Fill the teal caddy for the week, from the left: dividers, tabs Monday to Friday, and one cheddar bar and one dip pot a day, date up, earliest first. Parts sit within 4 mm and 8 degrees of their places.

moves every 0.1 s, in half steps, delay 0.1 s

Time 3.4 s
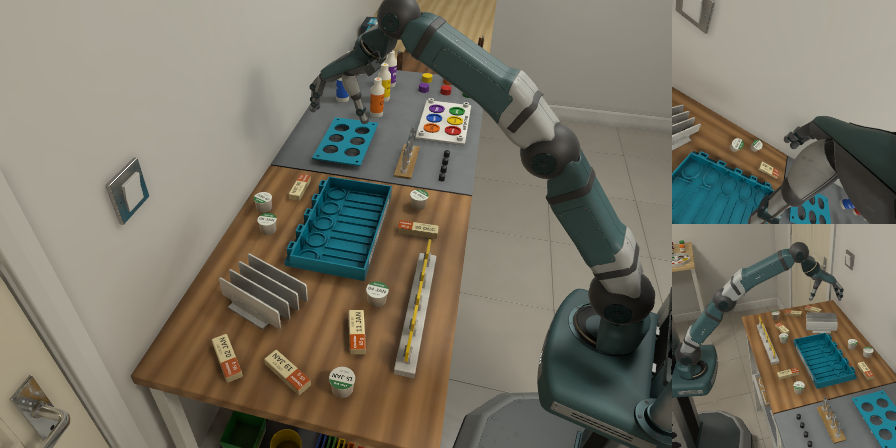C540 R501632491500600500413500549096t515488623i521606624m504606625e594626444

hold
Rm500498500
Ri498500500m500481499
Ri496500500m500456485
Ri495500500m501445462
Rm502460457
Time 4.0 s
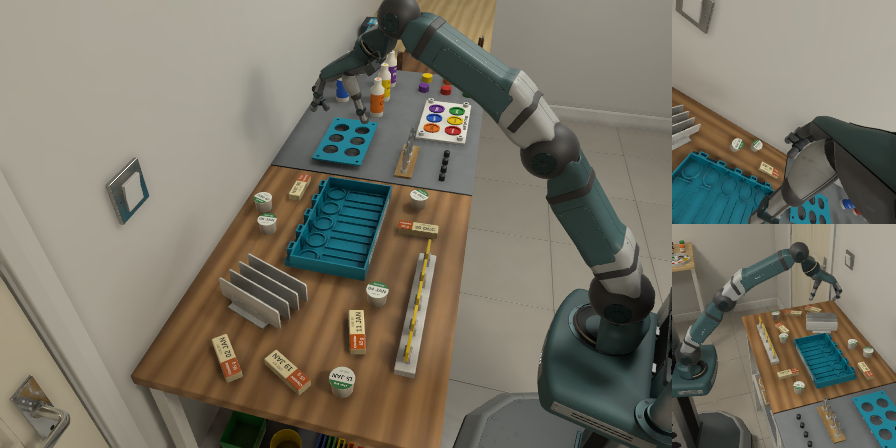C540 R501632491500600500413500549080t515488623i517606624m504560609e594626444

Ri498500500m502483470
hold
Rm500499494
Rm500500495
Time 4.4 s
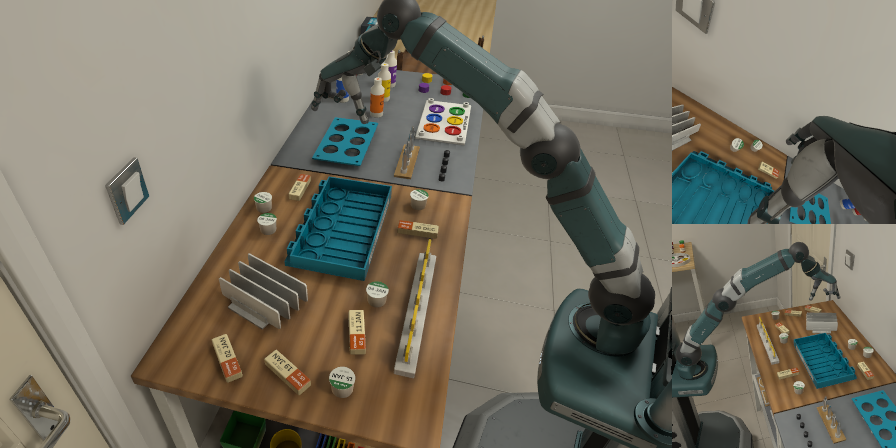C540 R501632491500600500413500549071t515488623i516605624m506543578e594626444

R500496500
R500488500e500488500
R500478500e502474499
R500466500e504460498
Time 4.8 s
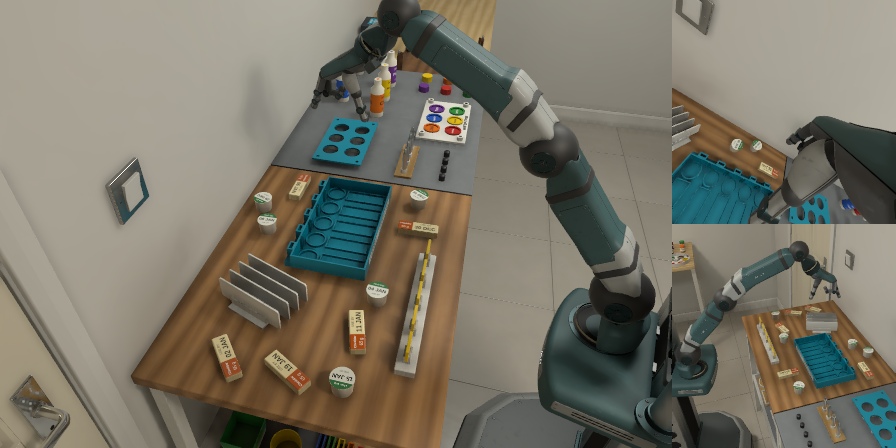C540 R501629491500600500413500549072t515488623i516605624m506544574e594624444

R500456500e498460501
R500446500e489464506
R500444500e486468507
R498450501e493462504
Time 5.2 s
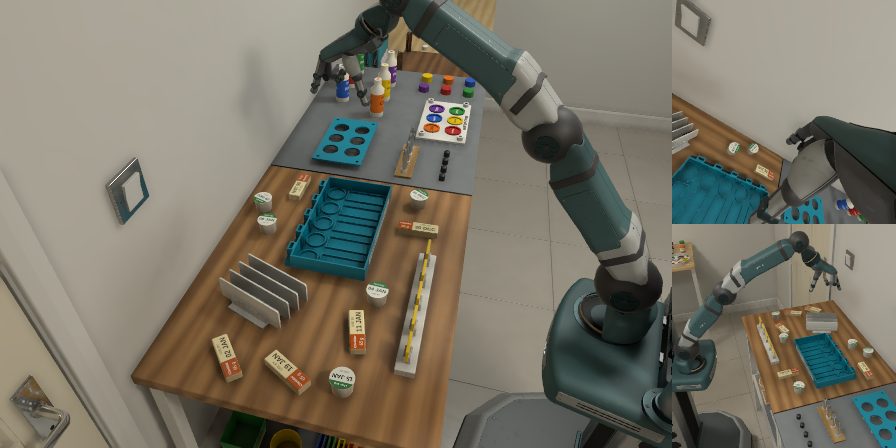C540 R501619491500600500413500549072t515488623i516605624m506544574e592617445

R500456500e502454499
R500456500e502454499
R500456500e500454500
R501456502e500456500
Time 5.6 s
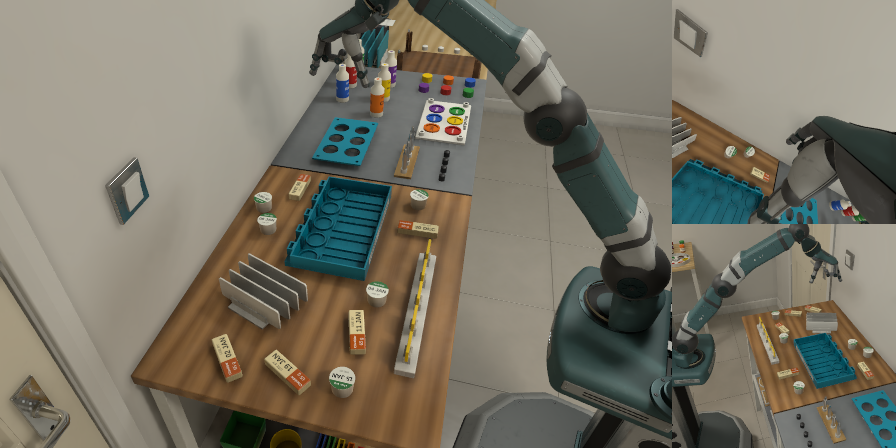C540 R501609491500600500413500549072t515488623i516605624m506544574e592608445

R501458502e502456499
R500456500e500456500
R500456500e502454499
R500456500e502454499
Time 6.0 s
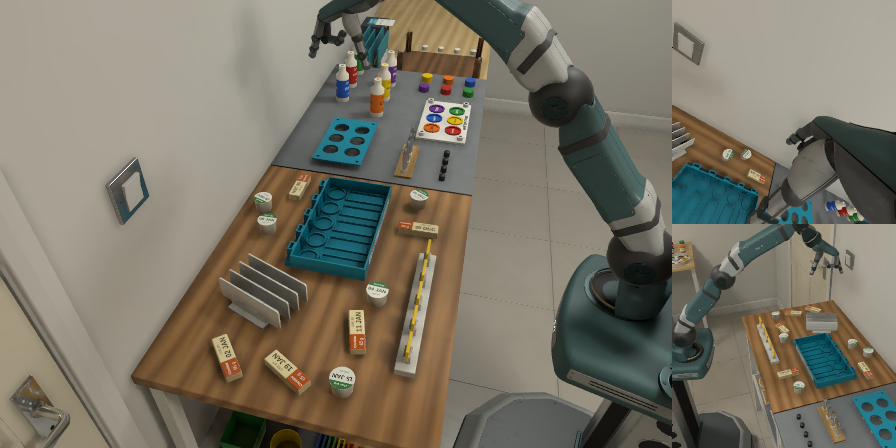C540 R501600491500600500413500549072t515488623i516605624m506544574e592598445

R500454500e500456500
R500454500e500456500
R500458500e502454499
R500456500e500456500
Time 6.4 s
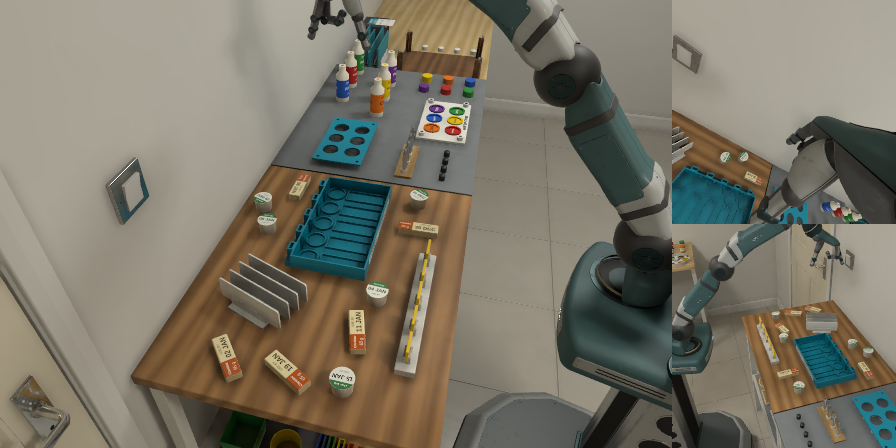C540 R501591491500600500413500549072t515488623i516605624m506544574e592589445

R500456500e500456500
R500462500e507450496
R500472500e516444492
R502482499e511464494
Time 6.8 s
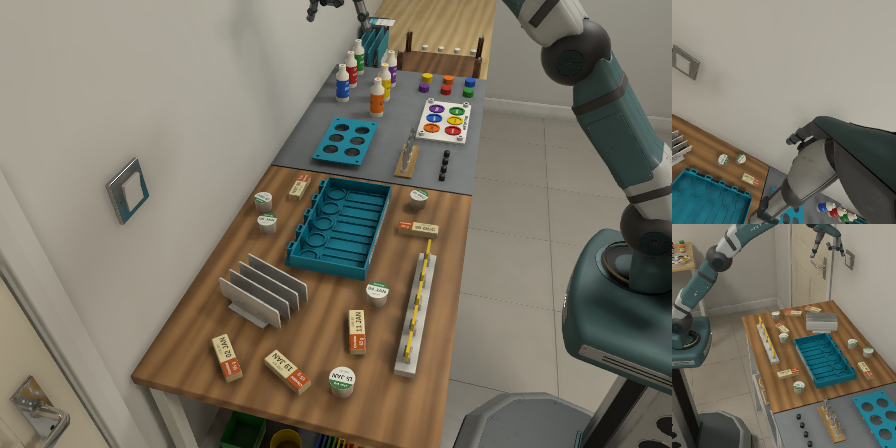C540 R501583491500600500413500549072t515488623i516605624m506544574e594579444

Re504488498
hold
hold
hold
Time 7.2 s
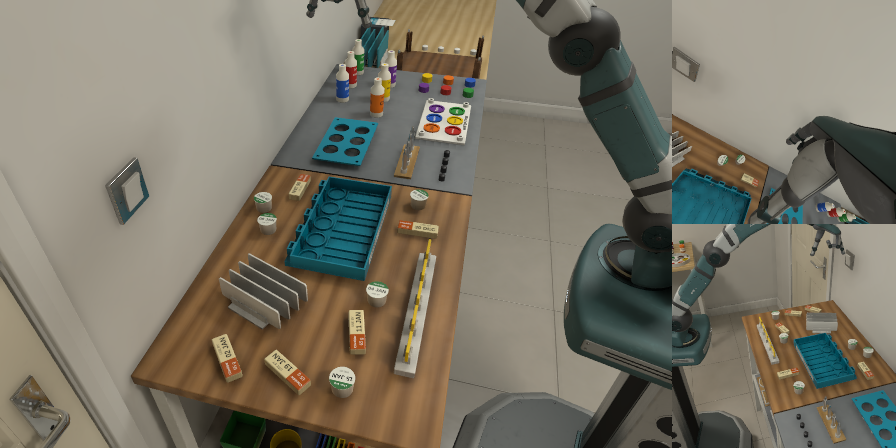C540 R501583491500600500413500549072t515488623i516605624m506544574e594577444

R491518496496506500500t500504501i500496501
R478540493488510499500t500512501i500489501
R466568486482518500500t500512501i500487501
R460588480478522500500t500511499i500487495
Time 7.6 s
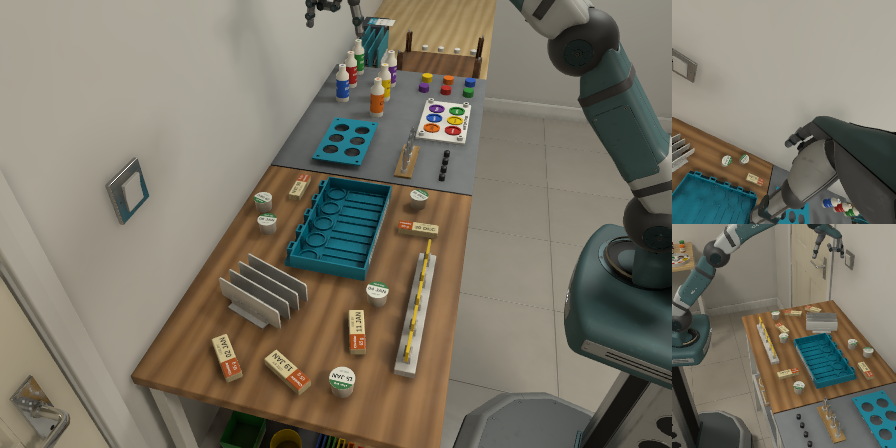C540 R497590489500600493416504554056t515498624i516595625m506544574e593578443

R461598473477524499500t500510493i500487487
R464600469477526499500t500512486i500488483
R468604469477526499500t501511484i501490488
R476604467478526498500t501511489i501490495
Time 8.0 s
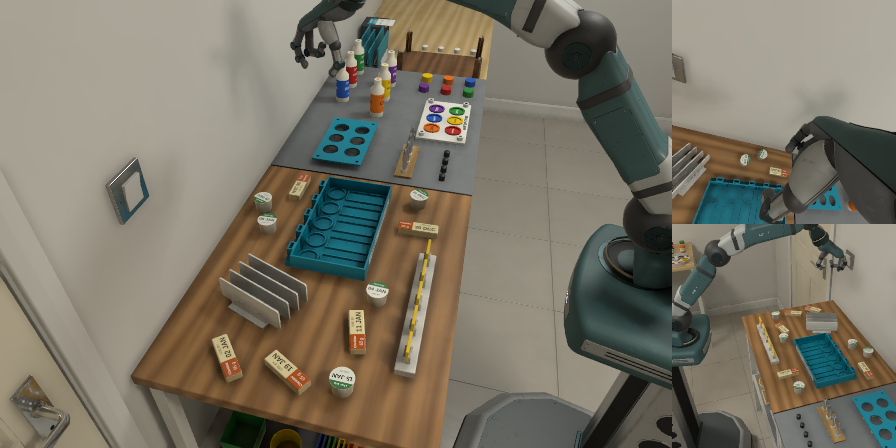C540 R489611483498597476427515567032t516513612i516577609m506544574e592578442

R481604465478526498500t501512494i501490499
R485604463480528497500t501510498i502488500
R491604462479528495500t501510499i502488500
R497604461481528494500i501495500
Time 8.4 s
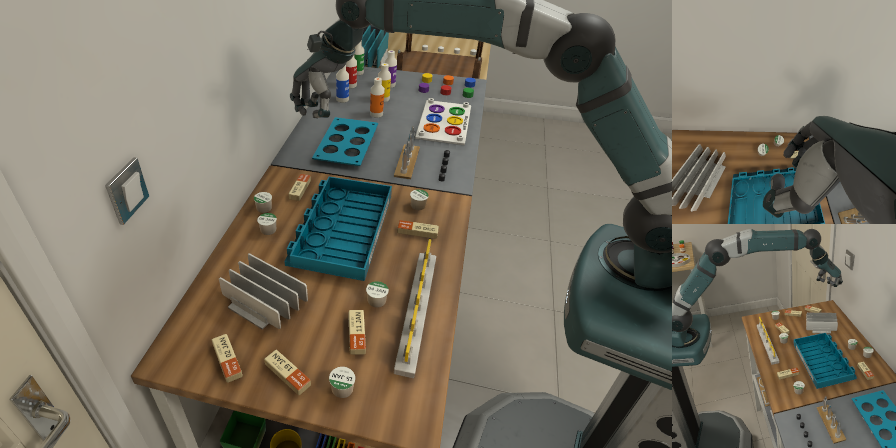C540 R486633475495593463442528577012t517526606i518563608m506544574e591578440

R505602459482528496500t500505500i500495500
R509600457484528495500t500506500
R515600456483528493500t500502500i500498499
R521602458483530493500t500502498i501493497m500500498
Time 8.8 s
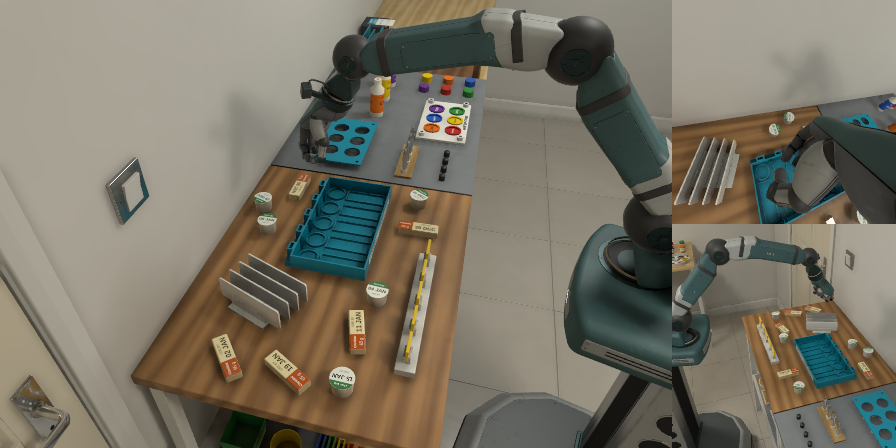C540 R488654466490588453460540582003t517533607i518559608m506543574e589579438

R527598457485530492500t500502500i500499500m499500500
R531592456487528493500t500501500i500499500m500500501
R529576465490522494500t501506498i501496498m500500498
R525556474493516495500t500501500i500499500m501500500
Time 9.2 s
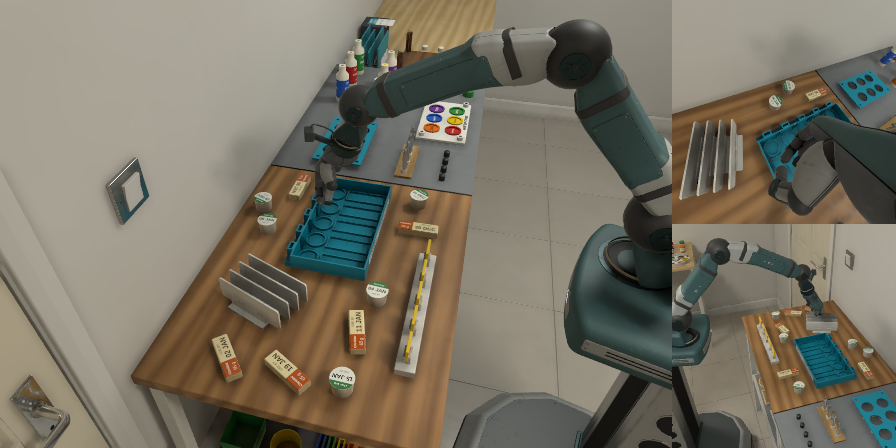C540 R493673457484583447478549584000t518535606i519556607m506543574e588579436

R513528486496510497500i499502501m500500501
Ri499504502
Rt500500501
R501498502
B501500500
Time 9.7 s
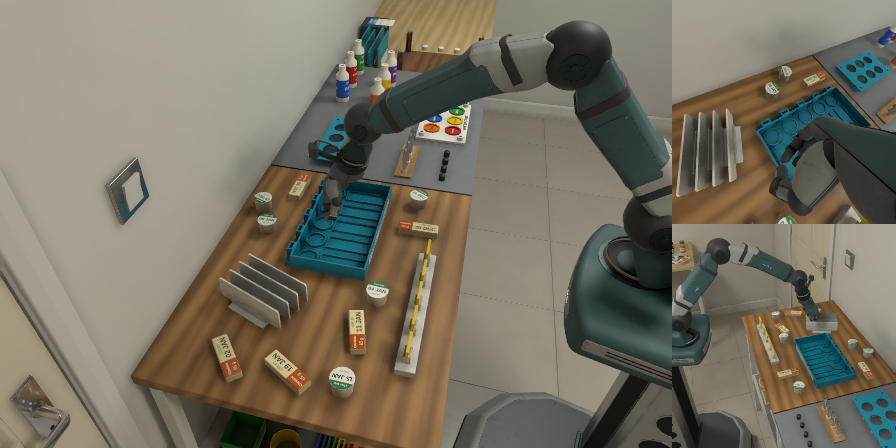C540 R495676455483582446483551584000t518536606i518558608m506543574e588579435

B509500500
B524500500
B540500500
B550500500
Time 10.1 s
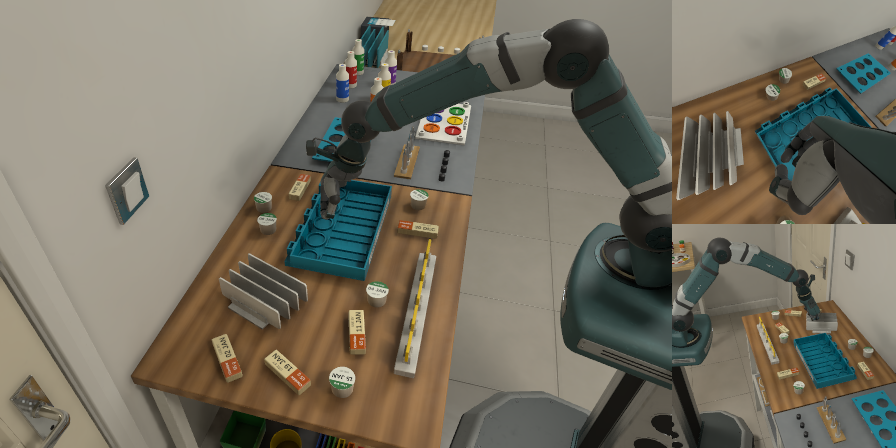C540 R490676457482583446482551584000t518536607i518558608m506543574e581579439

B552500500
B545500500
B531500500
B514500500
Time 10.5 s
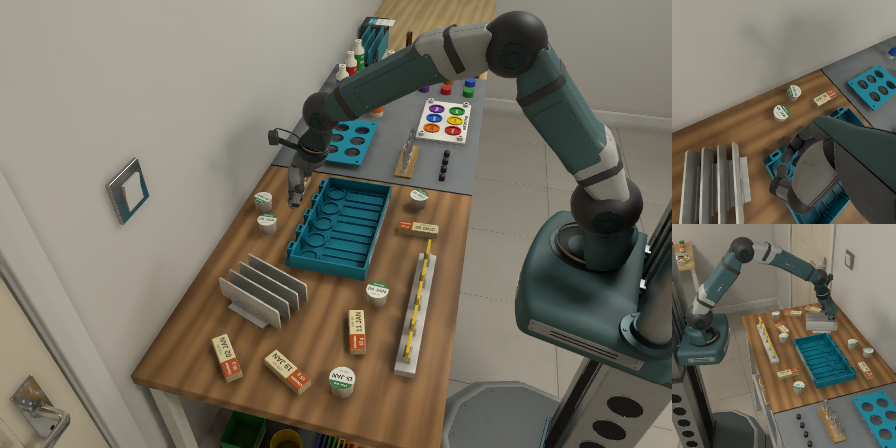C540 R472677468483582446483551584000t518536606i518558608m506543574e565579448

hold
hold
hold
hold
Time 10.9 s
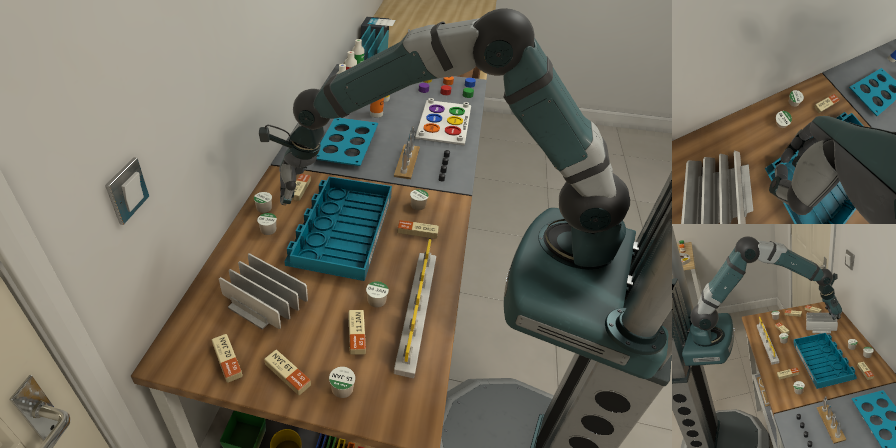C540 R471676468483583446482551584000t518536606i518558608m506543574e564579449

hold
hold
R500500500
hold
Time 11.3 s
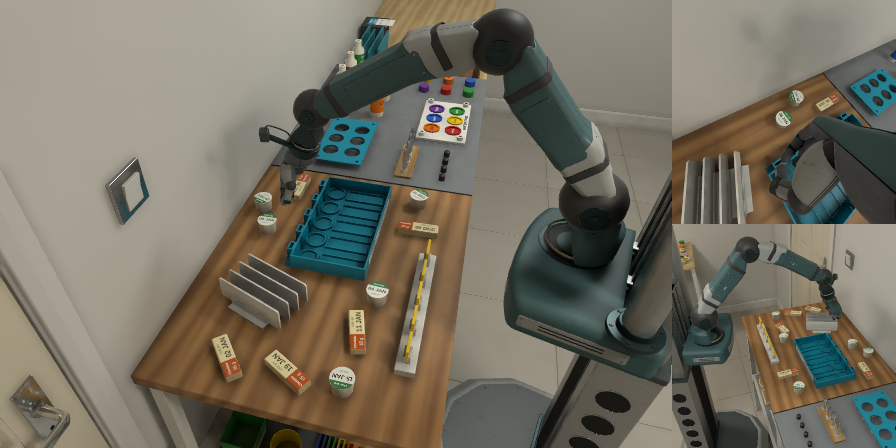C540 R471676468483583446482551584000t518536606i518558608m506543574e564579449

hold
hold
R499500489496508497500
R497500477493518495500
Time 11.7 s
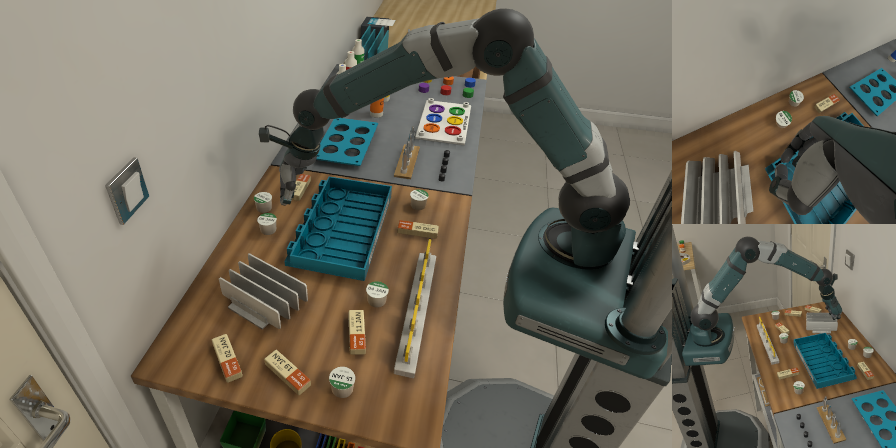C540 R471676468482582446484552584000t518536606i518558608m506543574e564579448

R493500465489528492500
R492500459487534489500
R493500456488538486500
R492502455489538488500
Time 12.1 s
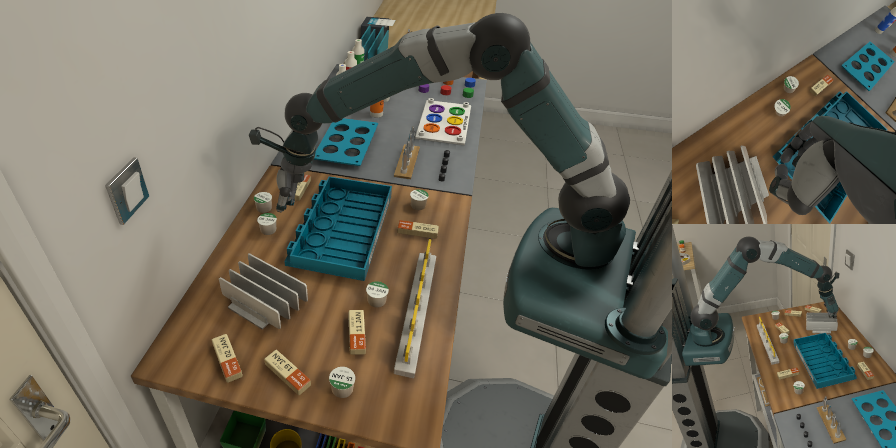C540 R469676460475579444507559580000t518536606i518558608m506543574e561580446

R491508453492538489500
R491518453493536486500
R492536455494536485500
R492554459495534487500
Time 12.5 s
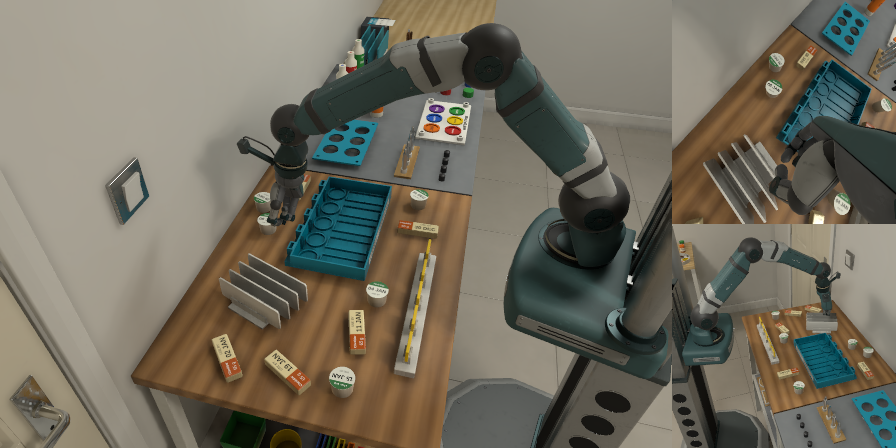C540 R467680450468579447534561571000t518536606i518558608m506543574e557584442

R495568469497526490500
R496574480499516494500
R499564489499508498500
R500548496500504500500
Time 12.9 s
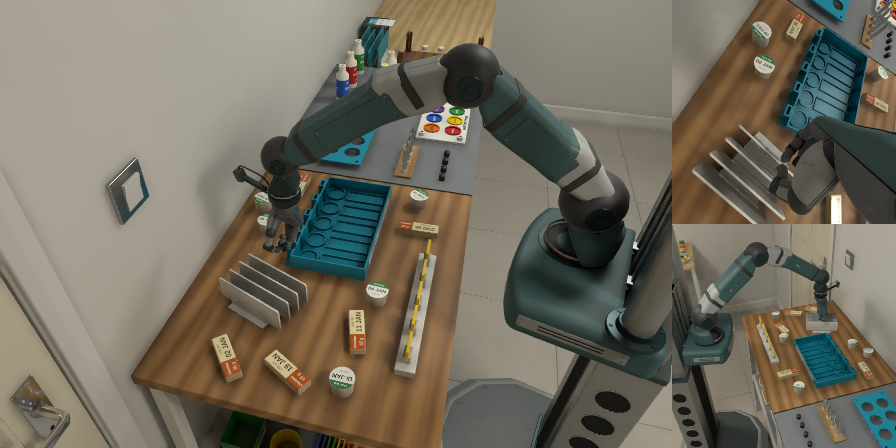C540 R466694445465580451546560565000t518536606i518558608m506543574e550591441

R501524502
R501510502
hold
hold
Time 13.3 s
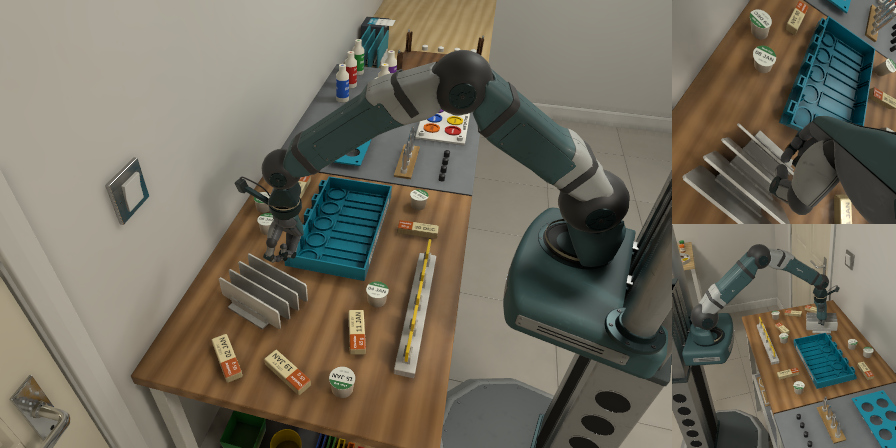C540 R466697446465580451547560565000t518536606i518558608m506543574e549592441

Rt501499506
Rt501506507
Rt500506506
Rt499506506
Rt499504505
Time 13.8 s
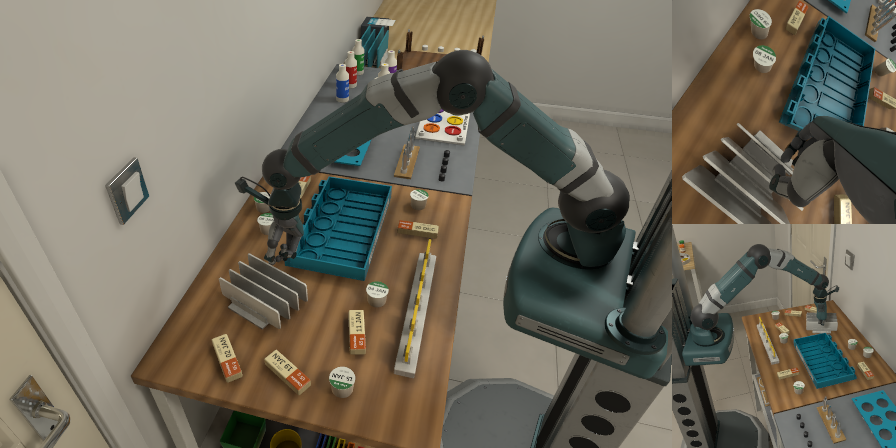C540 R466697446465580451546560565000t518540614i518558608m506543574e549592441

Rt499502504
Rt500500503
Rt500498503
hold
Rt499498502
Rt499498502
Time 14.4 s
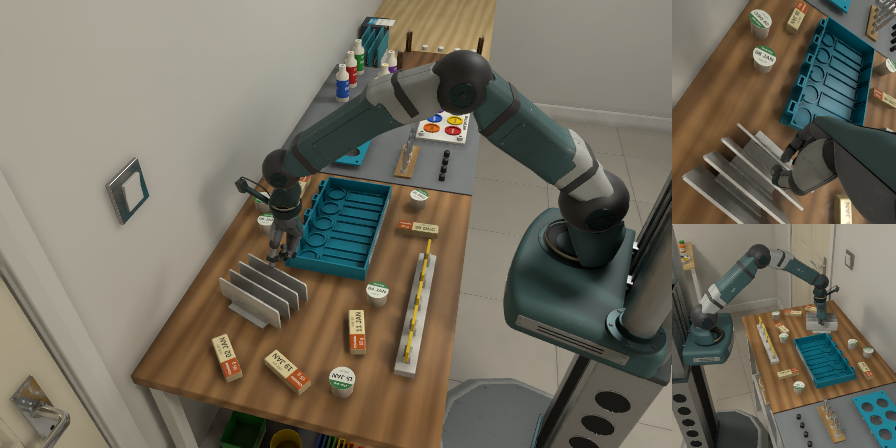C540 R466697446465580451546560565000t516539622i518558608m506543574e549592441

hold
R500502500t500498501
R501510502
R503520501t500499501
R503528501
R500528500
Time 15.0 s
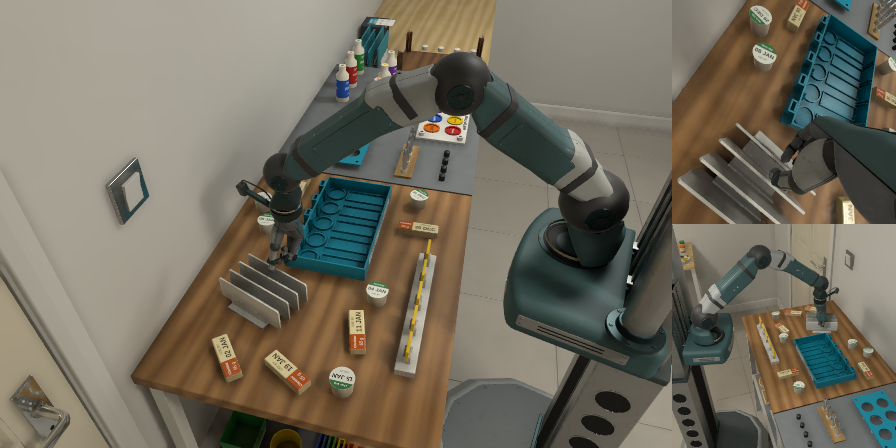C540 R466701446465580451546560565000t516537623i518558608m506543574e548593441

R500526500t500499500
R499520498
R499512498
hold
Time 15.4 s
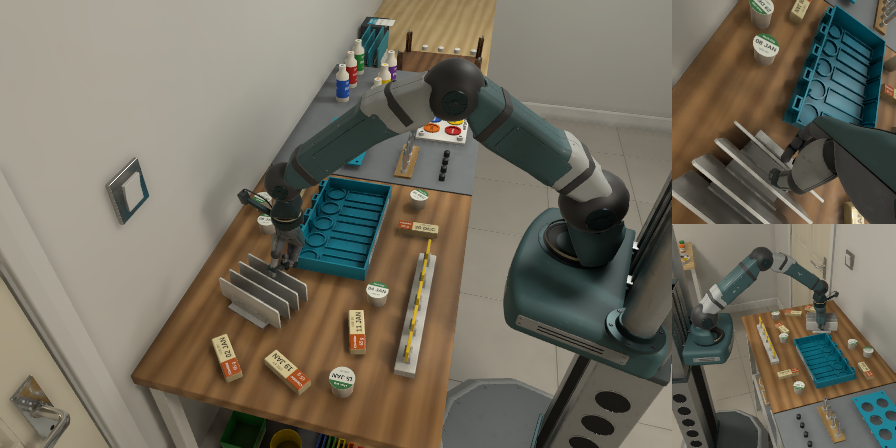C540 R466705445465580451546560565000t516537623i518558608m506543574e547595441

hold
hold
Rt500486501
Rt500503500
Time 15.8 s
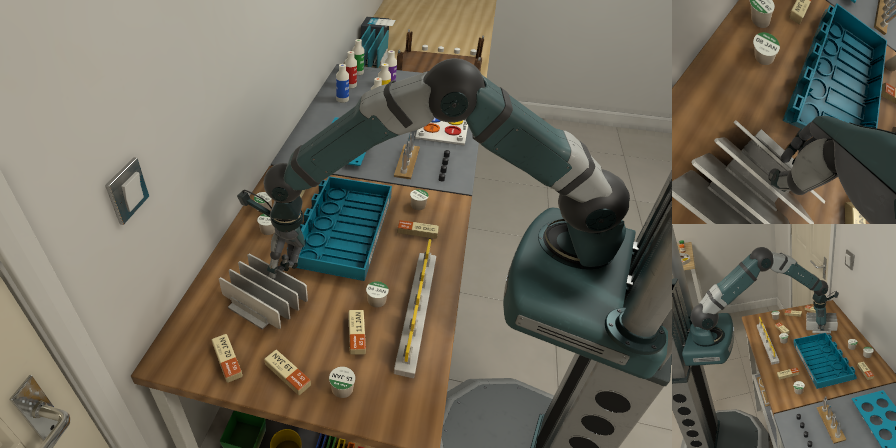C540 R466705445465580451546560565002t516534624i518558608m506543574e547595441

Rt502518496
hold
hold
Rt501508497
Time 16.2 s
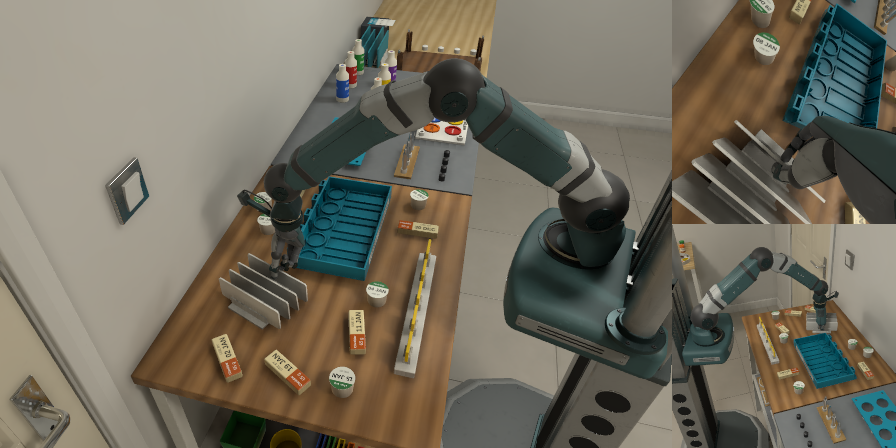C540 R466705445465580451546560565000t517546622i518559608m506543574e547595441

hold
Rt501506497
Rt501505498
Rt501504498
Rt501503498
hold
R500498500
R501486502
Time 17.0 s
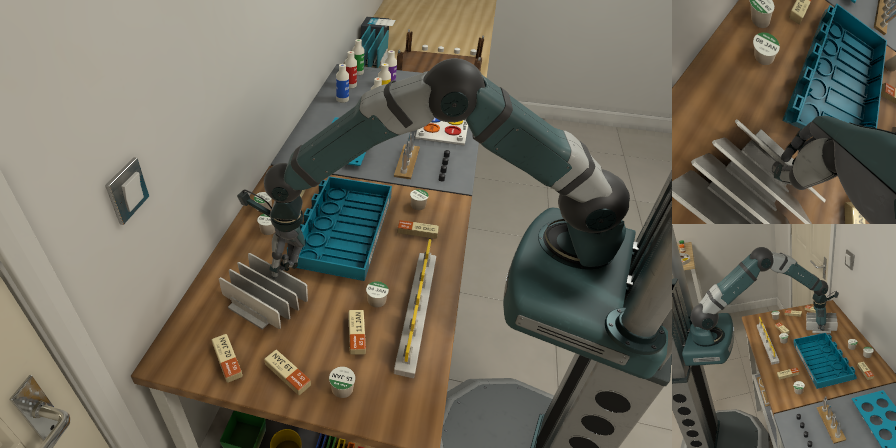C540 R466705445465580451547560565000t518546621i518559608m506543574e547595441

R501470502
R501450502
R501434502
R501422502
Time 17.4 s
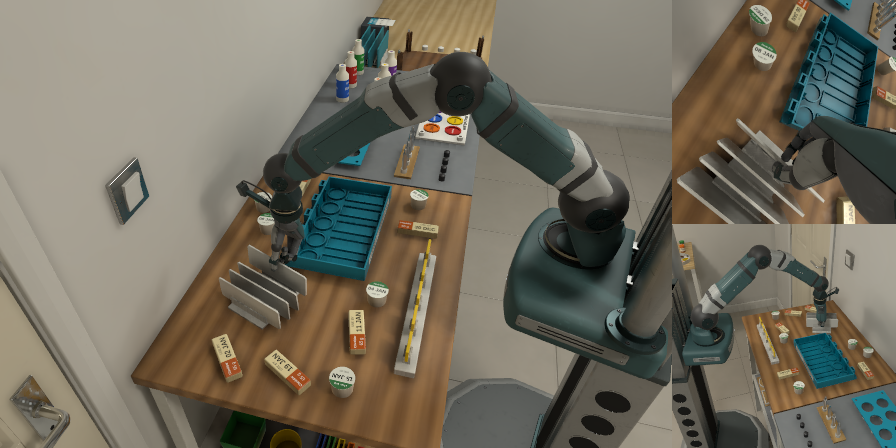C540 R466696446465580451546560565000t518547621i518559608m506543574e550591441

R505416506500498500500
R529432525500490500500
R556456547499482498500
R576478562499476498500
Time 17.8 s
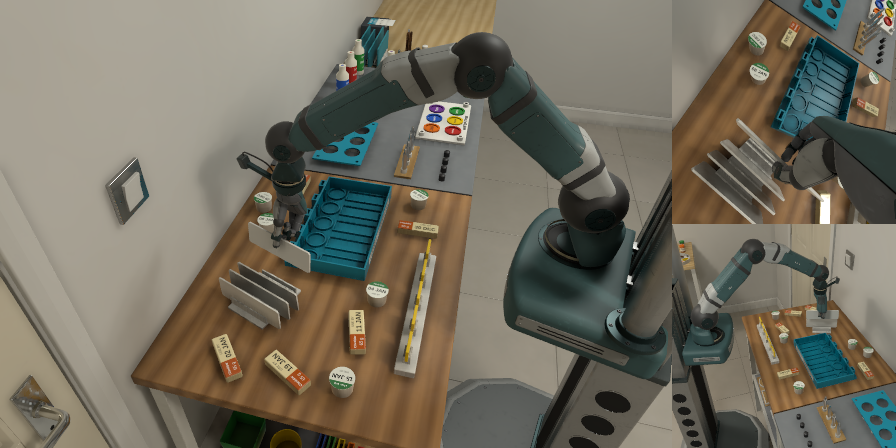C540 R472682451468580449542560568000t518547621i518559608m506543574e558583442

R581492568500472500500
R585500571500472500500
R584504569500472500500
R575518560499476498500
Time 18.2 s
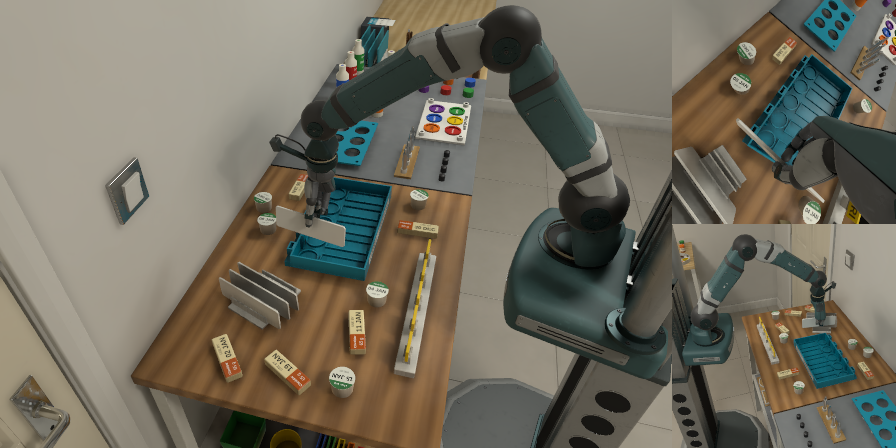C540 R490682465478580444528560575000t518547621i518559608m506543574e568576448

R559534548499480498500
R534542530
R513538511500496500500
R501522502
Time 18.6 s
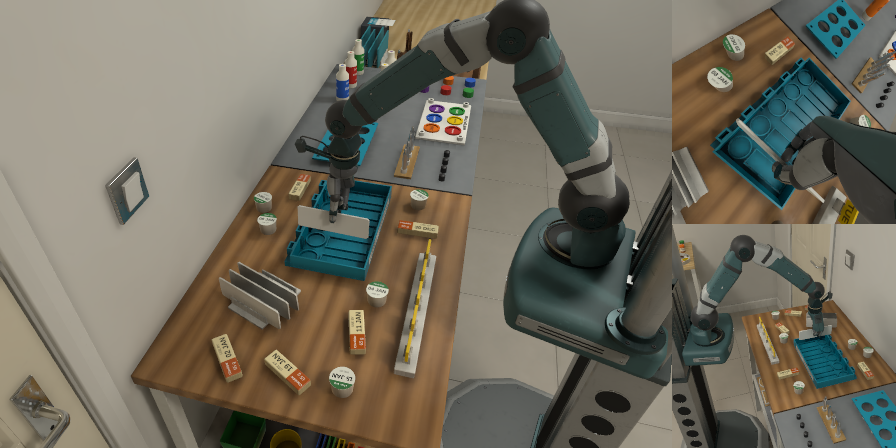C540 R498689471484580442522560577000t518547621i518559608m506543574e569576452

R499508498
hold
hold
R503512501502498504500
R504526500503496505500
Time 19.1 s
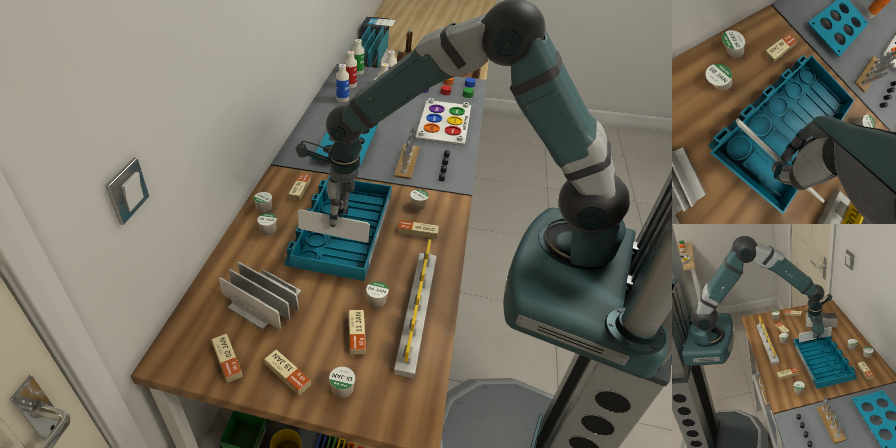C540 R498690471484580442521560577000t518547621i518559608m506543574e569577452

R504530500503496505500
R503526501
R503520501
R503514501
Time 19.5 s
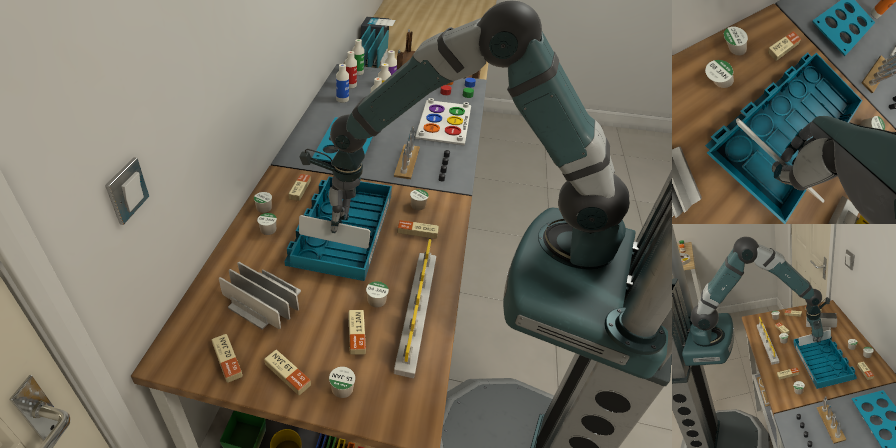C540 R499696471483580443518560578000t518547621i518559608m506543574e567578453

R502510499499500498500
R502510499497500495500
R499512498496500493500
R497514499497500495500
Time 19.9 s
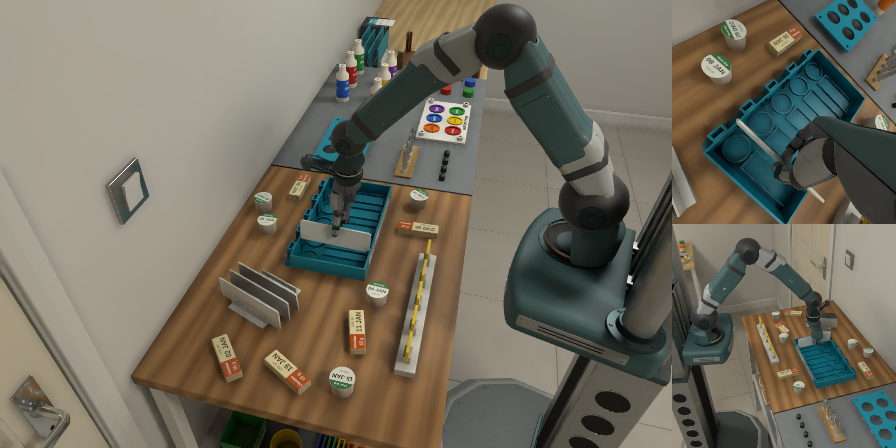C540 R499698471485580442519560578000t518547621i518559608m506543574e565580453

R497520499498500496500
R498524501
R498526501
R500524500
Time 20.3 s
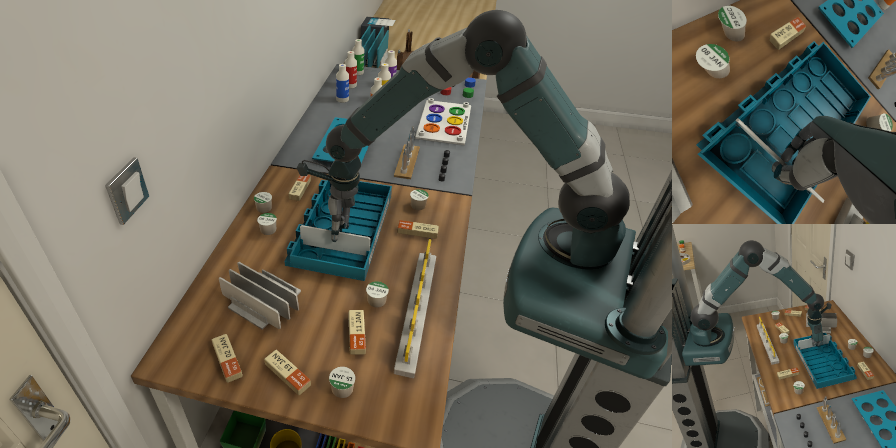C540 R499703471487580441520560577000t518546621i518559608m506543574e562582454

R500514500
hold
hold
Rt507492503i500499500
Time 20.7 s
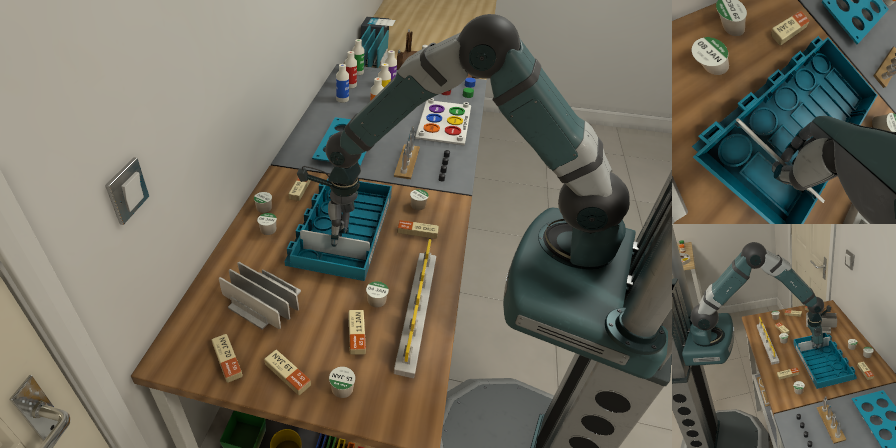C540 R499705471486580441520560577000t518546621i518559608m506543574e561583455

Rt507486505i500499500
Rt507484505i500501500
Rt499497501i500501500
Rt494505499
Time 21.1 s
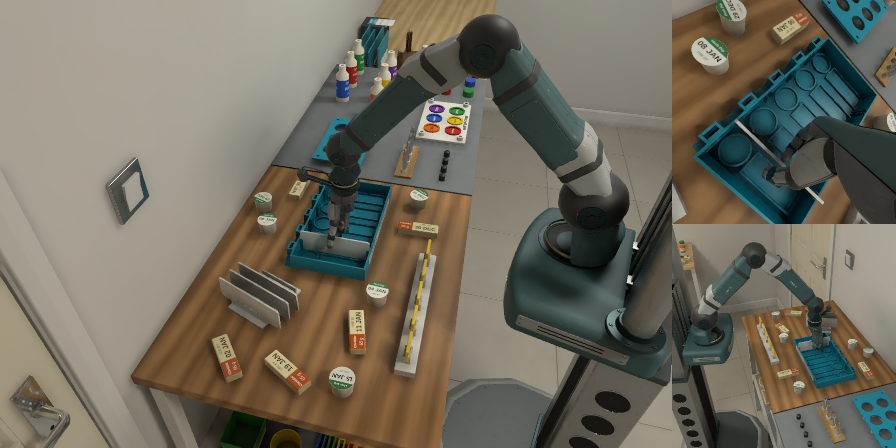C540 R499705471486580441520560577004t525533626i518559608m506543574e561583455

Rt493508498
Rt495506499
Rt497503499
hold
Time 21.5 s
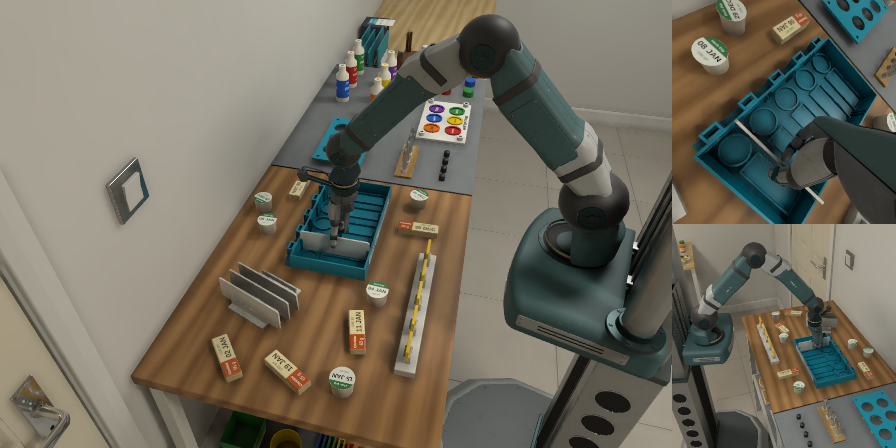C540 R499705471486580441520560577000t517541624i518559608m506543574e561583455

hold
R500484500t500485499i500499500
R500466500t501480493
R494440497500502500500t499478483
R484428486500506500500
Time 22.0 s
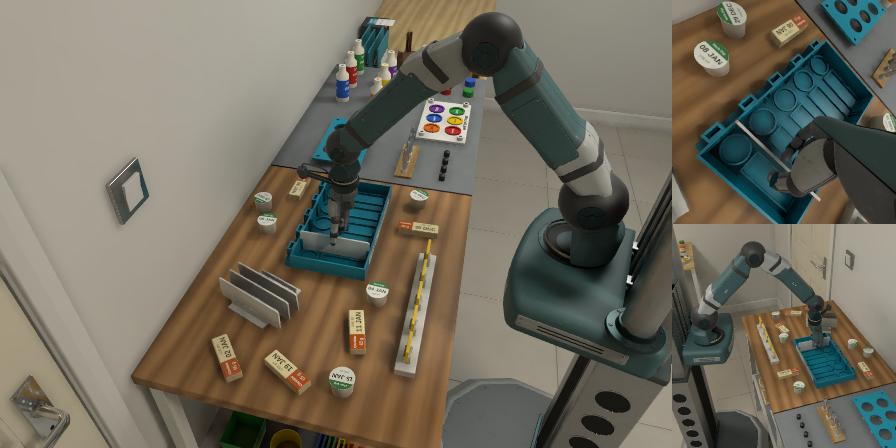C540 R498701471486580441521560577009t518527620i518559608m506543574e564580453

R457444462500512500500t499495490
R432472439500520500500t500505497
R416492427500524500500t501512499
R413498424501526502500t501513499
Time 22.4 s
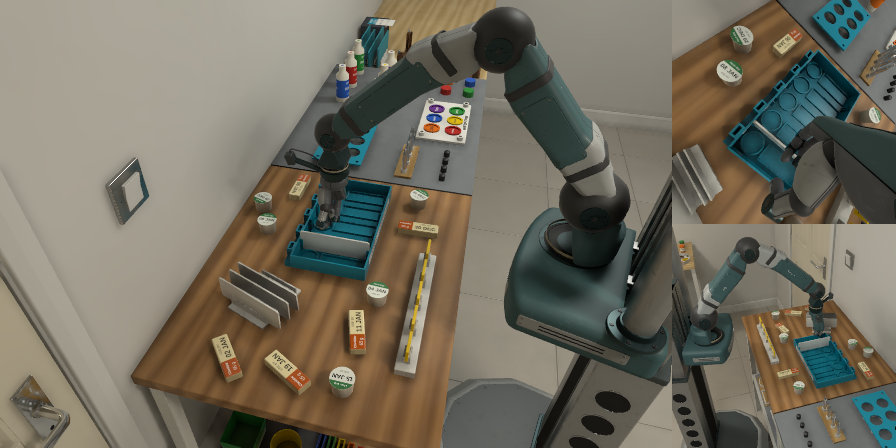C540 R488691462480580443529560575014t517522607i518559608m506543574e562581447

R414500423501526502500t501510499
R417502424501526502500t500501499i501496498m500500499
R419508427501524502500t500499500i500499500m500501500
R428516436501520502500t500502500m500501500
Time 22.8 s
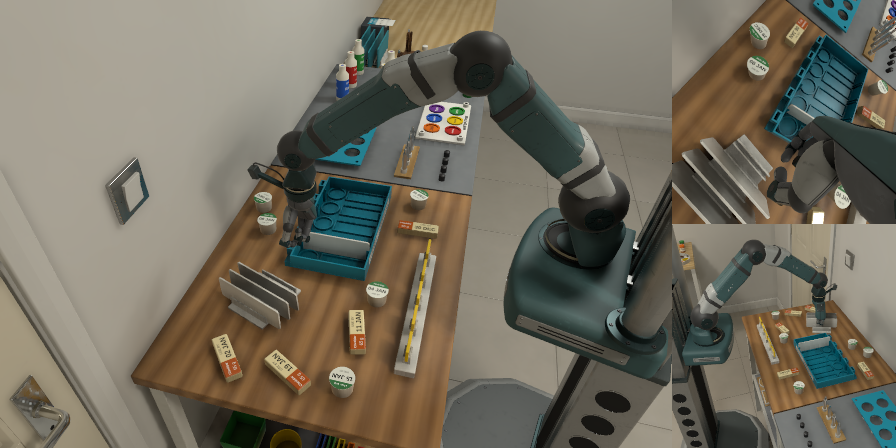C540 R470691446470580448542560568003t517532606i519557607m506543574e552589440

R454528459501514502500m500500501
R480534483t500503500
R496522497t501504498i501495497m500500498
Rt500502500i500501500m500500499
